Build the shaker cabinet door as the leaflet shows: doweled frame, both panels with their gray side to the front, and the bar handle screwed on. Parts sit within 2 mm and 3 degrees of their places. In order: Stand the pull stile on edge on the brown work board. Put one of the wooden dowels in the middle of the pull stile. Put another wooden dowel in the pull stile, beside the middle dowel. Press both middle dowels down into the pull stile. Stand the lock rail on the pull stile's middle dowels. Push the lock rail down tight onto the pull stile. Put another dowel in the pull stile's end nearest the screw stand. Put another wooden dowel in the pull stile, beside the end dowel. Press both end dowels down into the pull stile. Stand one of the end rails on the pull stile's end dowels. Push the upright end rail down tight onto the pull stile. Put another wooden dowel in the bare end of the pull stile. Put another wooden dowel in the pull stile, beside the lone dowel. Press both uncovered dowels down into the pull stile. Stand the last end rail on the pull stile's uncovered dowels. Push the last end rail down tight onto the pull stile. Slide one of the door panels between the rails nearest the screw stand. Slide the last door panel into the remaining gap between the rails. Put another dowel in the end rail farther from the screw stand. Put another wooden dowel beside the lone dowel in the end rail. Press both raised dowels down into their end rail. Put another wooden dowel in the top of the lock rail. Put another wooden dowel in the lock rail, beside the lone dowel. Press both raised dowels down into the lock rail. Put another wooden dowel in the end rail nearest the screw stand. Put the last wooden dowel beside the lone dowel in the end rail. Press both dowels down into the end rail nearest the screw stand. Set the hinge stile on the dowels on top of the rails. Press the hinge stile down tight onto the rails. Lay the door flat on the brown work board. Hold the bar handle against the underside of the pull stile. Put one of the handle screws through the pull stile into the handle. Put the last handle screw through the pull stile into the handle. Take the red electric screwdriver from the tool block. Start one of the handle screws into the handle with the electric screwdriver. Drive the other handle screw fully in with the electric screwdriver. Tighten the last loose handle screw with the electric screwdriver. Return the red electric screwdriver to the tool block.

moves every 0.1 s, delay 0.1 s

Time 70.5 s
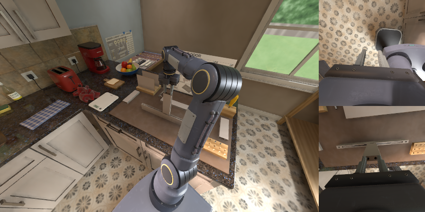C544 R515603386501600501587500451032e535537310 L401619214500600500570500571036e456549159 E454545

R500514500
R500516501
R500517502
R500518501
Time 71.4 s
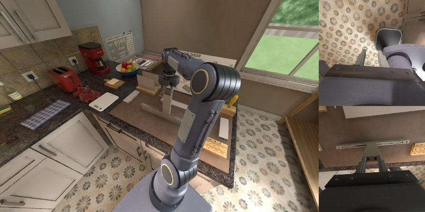C544 R515605387501600501587500451033e535537312 L401619214500600500570500571036e456549161 E454545

hold
R500521502
hold
R500521501
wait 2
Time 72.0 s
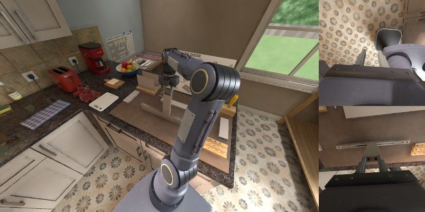C544 R515605387500600502587500451033e535537312 L401619214500600500570500571036e456550161 E454545

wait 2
R502521501
R502522501
hold
R501522500
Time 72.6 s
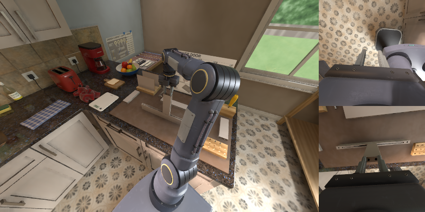C544 R515605387501600501587500451032e535537312 L401619214500600500570500571036e456550161 E454545

hold
hold
R501522501
R501523501
hold
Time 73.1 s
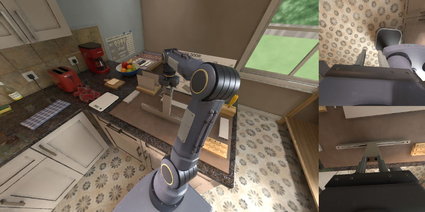C544 R515606387500600502587500451032e535537312 L401619214500600500570500571036e456550161 E454545

hold
hold
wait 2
R500501502
R500501502
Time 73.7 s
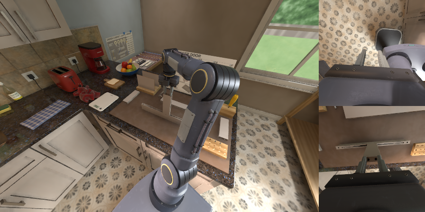C544 R515605387501600501587500451032e535537312 L401619214500600500570500571036e456550160 E454545

hold
hold
hold
hold
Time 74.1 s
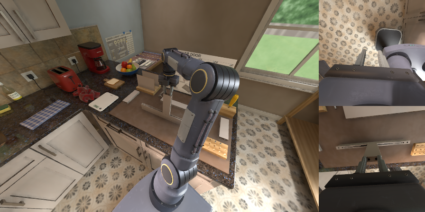C544 R515605387501600501587500451032e535537312 L401618214500600500570500571036e456550160 E454545

hold
R500494499
R502485498
R510475492
R521470484
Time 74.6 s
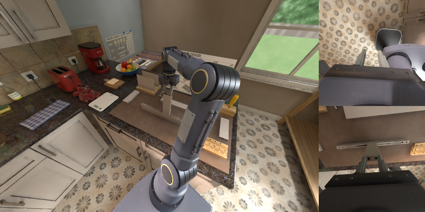C544 R515603386501600501587500451032e535537311 L401618214500600500570500571036e456549159 E454545

R532474476
R539483472500500500486
R543493468
R543502468
